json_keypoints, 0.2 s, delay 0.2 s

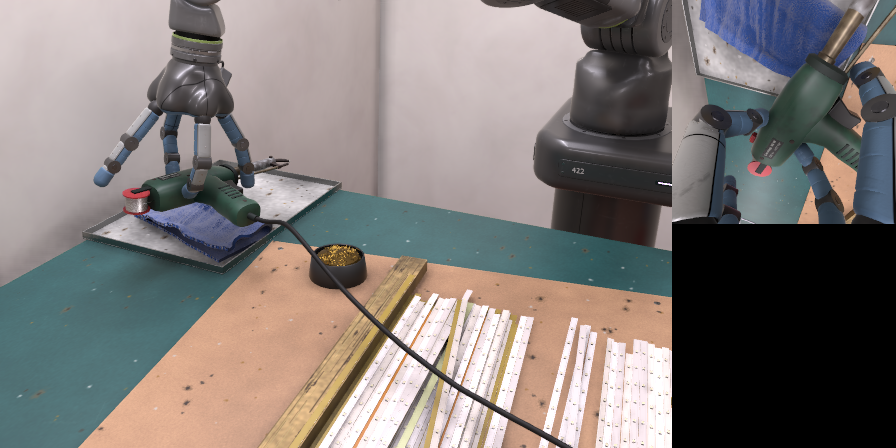R 557 -434 109, 16 -12 -98, 54 84 -1, 40, tips 0 -30 145, 90 0 145, 0 26 146, -99 0 141. Camera 1301 165 472, -81 -42 -41, -46 89 -1
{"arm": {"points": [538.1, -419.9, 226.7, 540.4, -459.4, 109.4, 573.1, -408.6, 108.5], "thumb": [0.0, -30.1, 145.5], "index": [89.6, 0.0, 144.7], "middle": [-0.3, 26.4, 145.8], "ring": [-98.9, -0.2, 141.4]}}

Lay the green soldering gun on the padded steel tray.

{"arm": {"points": [473.0, -477.3, 217.9, 472.0, -508.6, 99.8, 501.0, -473.2, 99.1], "thumb": [0.0, -6.6, 134.3], "index": [89.7, 0.0, 144.6], "middle": [1.0, -7.7, 125.8], "ring": [-98.8, -0.2, 141.4]}}
